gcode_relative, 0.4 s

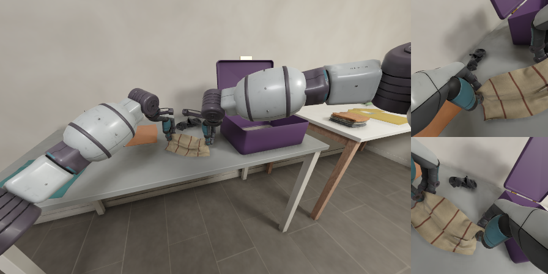R 871 -209 856, 7 4 -100, 90 -43 4, 0, tips 22 55 150, 30 71 154, 6 68 152. L 971 -36 856, 4 -5 -100, -91 41 -6, 0, tips 22 -55 150, 31 -73 154, 6 -69 152. Base. Head -16 28. Camera 280 -25 1210, 85 -24 -47, -28 -96 0

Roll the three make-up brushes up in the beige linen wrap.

T1 G91 G1 X9.2 Y-3.8 Z19.6 A0.7 B-0.2 C3.4 S0.4
T2 G91 G1 X-1.2 Y0.9 Z15.9 A-0.4 B0.6 C2.7 S0.0
